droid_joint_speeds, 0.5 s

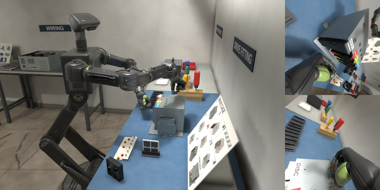R joints 87 24 -87 73 88 -53 -2, 604 -31 172, 1 1 -100, 63 78 1, 1, tips 18 35 106, 19 56 108, 6 44 65, -11 43 58, -22 41 53. L joints 63 40 -97 114 -147 17 -6, 408 -62 111, -1 -100 4, -53 4 85, 0, tips 15 -44 124, 21 -54 125, 4 -50 125, -13 -51 121, -28 -53 109. Torso joints 420. Base. Camera 457 -1319 676, -5 93 -37, 100 4 -3

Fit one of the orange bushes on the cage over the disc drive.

[-0.03, 0.02, -0.07, 0.02, -0.01, 0.09, 0.01, 1.00, 0.000, 0.000, 0.000, 0.000, 0.000, 0.000, 0.000, 0.000, 0.000, 0.000, 0.000, 0.000, 0.000, 0.000, 0.000, -0.01, 0.00, 0.00, -0.01, 0.00, 0.00, 0.00, 1.00, 0.000, 0.000, 0.000, 0.000, 0.000, 0.000, 0.000, 0.000, 0.000, 0.000, 0.000, 0.000, 0.000, 0.000, 0.000, 0.002, 0.000, 0.000, 0.000]
